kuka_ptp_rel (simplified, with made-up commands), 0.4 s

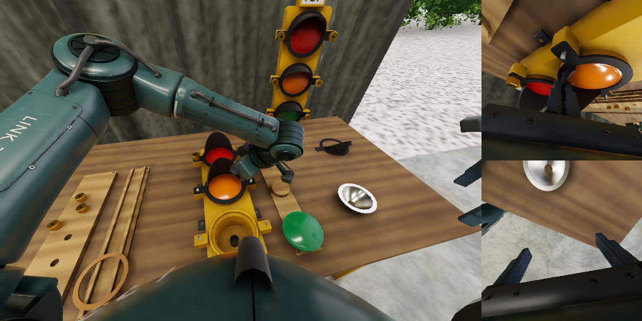R joints 133 95 -115 115 -85 107 -30, 322 -449 1022, -1 1 -100, 79 -61 -1, 110. L joints 106 0 -112 97 85 -99 148, 437 35 955, 35 50 -79, -82 57 0, 4. Torso joints 375. Base. Head 3 44. Camera 111 4 1307, 72 4 -69, 5 -100 0

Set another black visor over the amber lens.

L: PTP_REL {A1 -0.01, A2 -0.01, A3 -0.03, A4 0.01, A5 -0.08, A6 0.07, A7 0.10}
L: GRIP(20.1)
